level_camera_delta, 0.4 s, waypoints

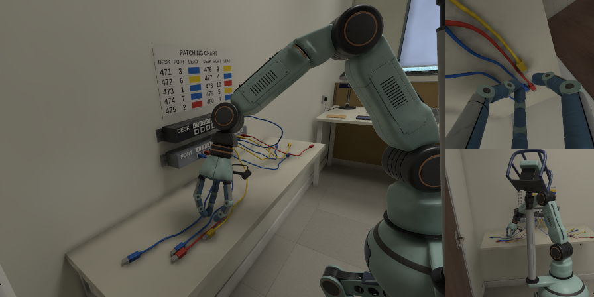R -58 352 504, -26 91 -33, -10 -36 -93, 15, tips 0 -8 147, 25 15 146, -8 5 147. Base. Camera 413, -2 33 94, 100 6 0

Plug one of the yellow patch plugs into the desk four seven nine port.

R497535501500500500499t500501500i500500499m500499500 B500500500
